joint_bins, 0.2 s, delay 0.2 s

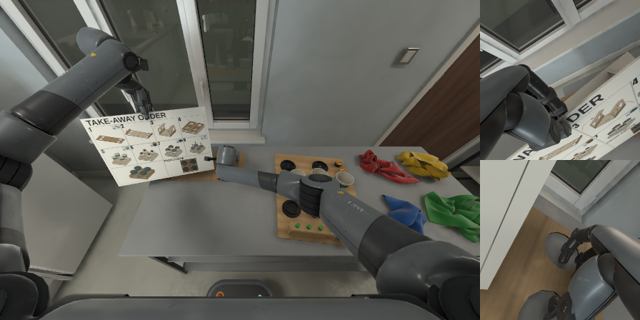R joints 58 9 -79 56 24 -62 88, 659 50 1, 0 0 -100, 98 -18 -1, 28, tips 18 16 107, 27 77 109, 6 44 75, -13 40 67. L joints 61 65 -41 85 72 -93 40, 644 344 318, -34 -6 -94, -92 -20 34, 0, tips 17 -38 123, 24 -53 125, 6 -52 124, -13 -52 121. Torso joints 741. Base. Head 0 49. Camera 129 0 653, 66 0 -75, 0 -100 0

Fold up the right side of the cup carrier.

128 127 128 126 128 129 128 74 128 128 128 128 128 128 128 128 128 128 128 128 128 128 128 128 128 128 128 0 128 128 128 128 128 128 128 128 128 128 128 128 128 128 128 128 128 128
